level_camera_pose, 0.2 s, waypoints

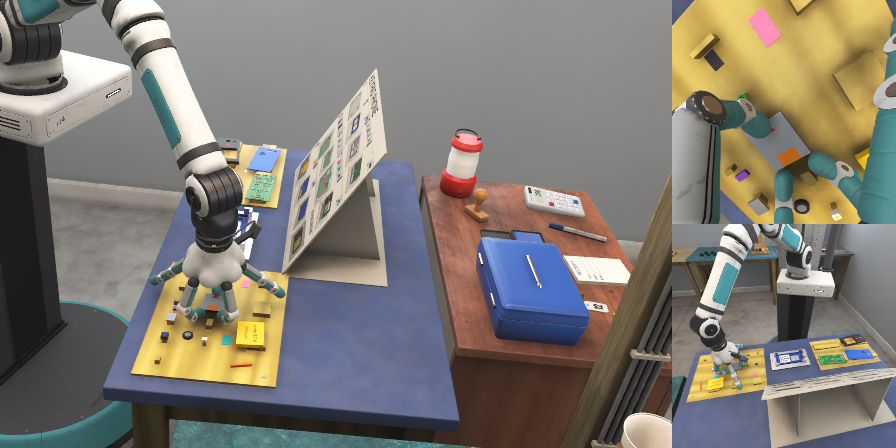R -125 776 986, 0 99 14, -2 14 -99, 47, tips 0 -32 134, 113 -36 129, 18 25 134, -18 25 134, -111 -36 131. Base. Camera 786, 6 51 86, 99 -12 0
R469694497500599514498514401047t500500500i500500500m500500500r500500500l500500500 B500500500

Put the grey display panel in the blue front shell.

R469693496500599514498514401056t500496504m504504504r496504504l497499497
